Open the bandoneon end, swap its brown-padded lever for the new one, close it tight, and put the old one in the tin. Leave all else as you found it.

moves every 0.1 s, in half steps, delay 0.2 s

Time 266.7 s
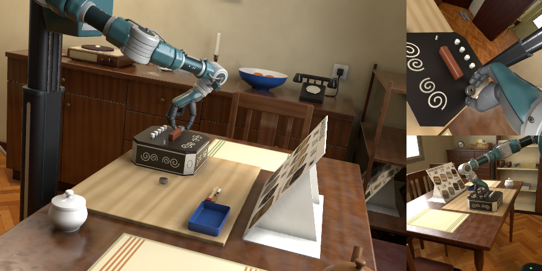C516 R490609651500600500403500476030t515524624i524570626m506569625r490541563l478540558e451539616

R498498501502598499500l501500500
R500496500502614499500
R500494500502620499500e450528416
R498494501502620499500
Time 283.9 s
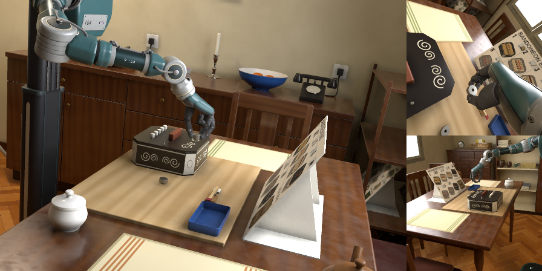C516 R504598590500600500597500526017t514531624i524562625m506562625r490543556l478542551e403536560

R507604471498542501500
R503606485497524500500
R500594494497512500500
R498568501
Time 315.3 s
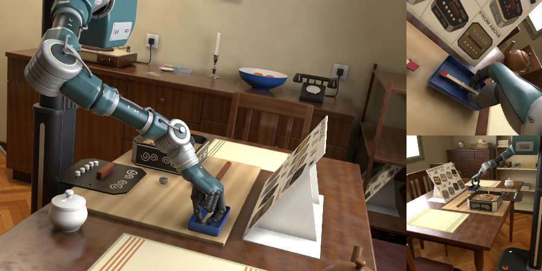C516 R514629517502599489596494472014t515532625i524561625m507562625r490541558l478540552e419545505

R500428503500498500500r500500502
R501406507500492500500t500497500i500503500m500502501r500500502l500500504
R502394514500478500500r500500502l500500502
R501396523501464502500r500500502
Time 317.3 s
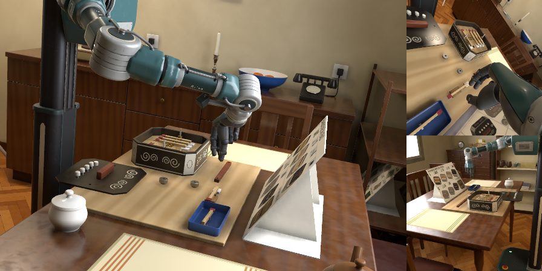C516 R520597552502600503467498594019t515530625i524564625m507564626r490541566l479539559e450533509

R507534552496408501500e584502581
R506564545496420501500
R502586533496442501500
R500594521497464500500
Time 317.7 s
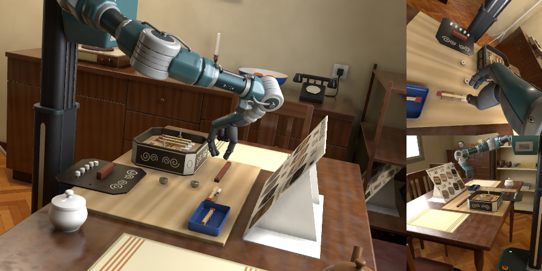C516 R522602564500600502413499550019t515530625i524564625m507564626r490541566l479539559e471533525

R498580510499482498500
R498554504
R500530503
R500516503
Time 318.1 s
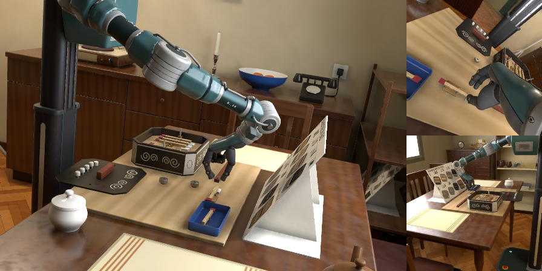C516 R522620567499600501404499528020t515530625i524564625m507564626r490541566l479539559e477541539

R498506501
hold
hold
R499508511499500498500
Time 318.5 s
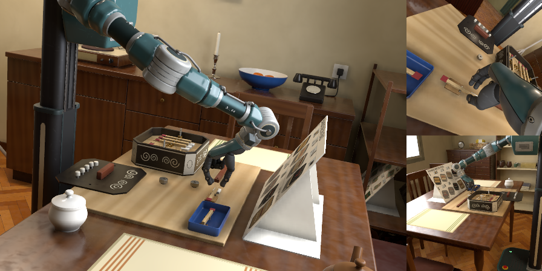C516 R522624567500600500404499528020t515530625i524564625m507564626r490541566l479539559e478543541

R499518517
R497522515
R498520507t500503500i500497500m500496500
R497516503t500506500i500495500m500494500
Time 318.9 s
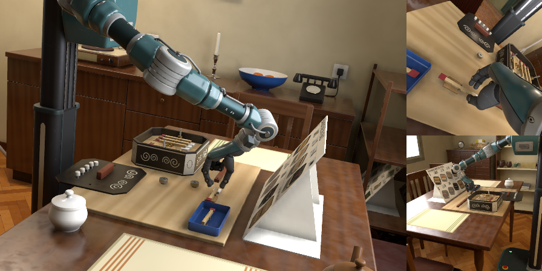C516 R522626569500600500404500528020t515530625i524564625m507564626r490541566l479539559e478544543

R498510501i500495500m500494500
Rt500505500i500494500m500494499
Rt500505500i500494500m500494500
Rt500505500i500494500m500494500
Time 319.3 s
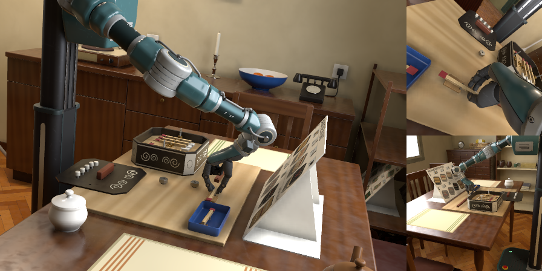C516 R522629569500600500404500528009t515535625i524560626m507558626r490541566l479539559e478546545

Rt500500499m499500500
Rt501509497i499496498m499496497
Rt502516494i498494497m499493496r500500497l500500498
Rt502522492i498493496m499490495
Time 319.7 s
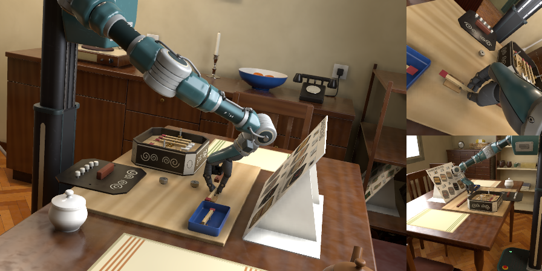C516 R522629569500600500404500528006t515535625i524555626m507555626r490541566l479539559e478546545

Rl501500497
Rt502519493i498491497r500500497
Rl501501498
R497494503r500500497l500500498
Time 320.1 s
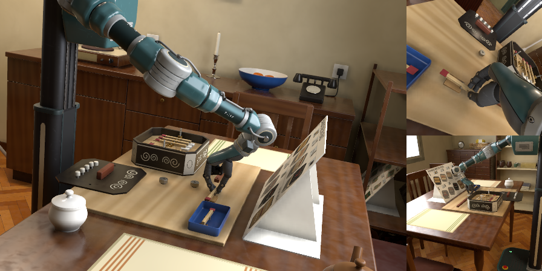C516 R522629569500600500404500528003t515537624i524556625m506555626r490541563l479539557e478546545

R497472503e504482486
R498444501i498491496r500500497l500500498
R500416503
R497398503r500501497l500501498
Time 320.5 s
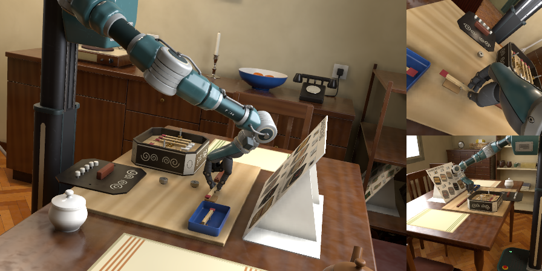C516 R522625569500600500404500528003t515537624i524555626m506555626r491540560l479539554e478545543

R498392504e499450464
R498400504e500452472
R500426503r499501499l500501499
R498454501
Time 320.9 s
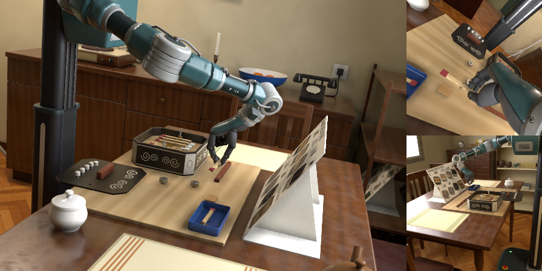C516 R522604569501600500404501528003t515537624i523555625m506555626r491541557l479540552e477535534

R498478501
hold
hold
hold
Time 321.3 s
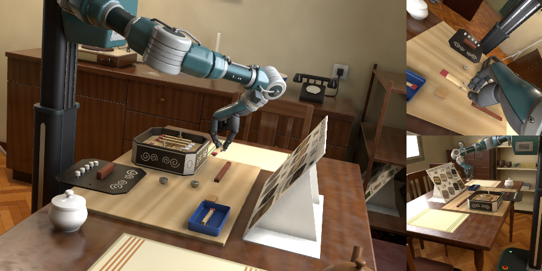C516 R522596569500600500404500528003t515537624i523555625m506555626r490542556l478541551e477530531

hold
hold
hold
R497500503t501519493r500501499
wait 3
B497502499
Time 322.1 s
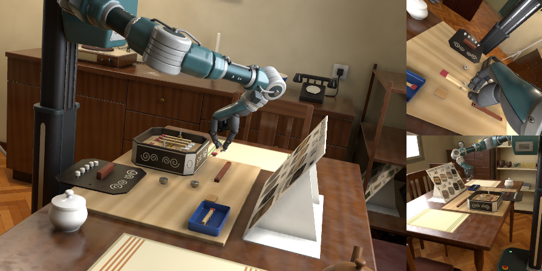C516 R522596569500600500404500528003t514537624i523555625m506555626r490543556l478541551e477530531

B490508496
B480517492
B470526488
B462533485
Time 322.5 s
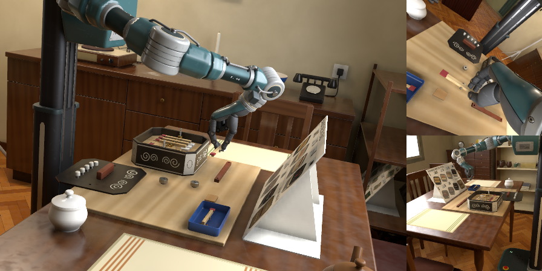C516 R520596570500600500404500528003t514537624i523555625m506555626r490543556l478541551e475530533

B456537483
B453540481
B452541480
B454541481
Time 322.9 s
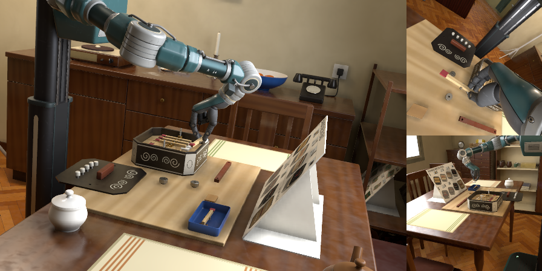C516 R505596585500600500406500533003t514537624i523555625m506555626r490543556l478541551e460530547

B457537483
B463532485
B470525488
B479518491
